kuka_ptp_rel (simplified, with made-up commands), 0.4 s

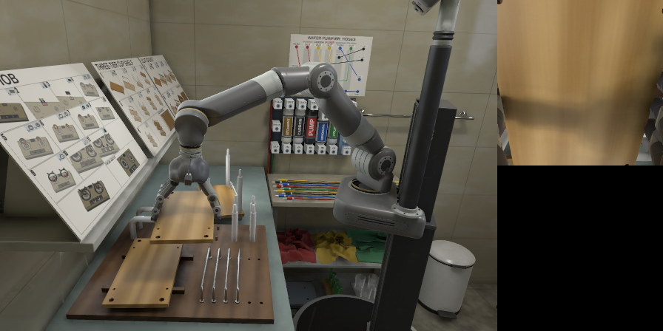R joints -42 38 2 73 -25 77 -3, 553 458 181, 7 3 -100, 90 44 8, 152, tips 0 -90 176, 30 89 178, 0 88 178, -30 88 177. Torso joints 693. Camera 68 1226 647, 34 -88 -33, -93 -37 3

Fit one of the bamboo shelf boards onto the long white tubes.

PTP_REL {A1 5.94, A2 -8.57, A3 -0.10, A4 6.08, A5 -0.38, A6 3.00, A7 -9.53}
GRIP(140.6)
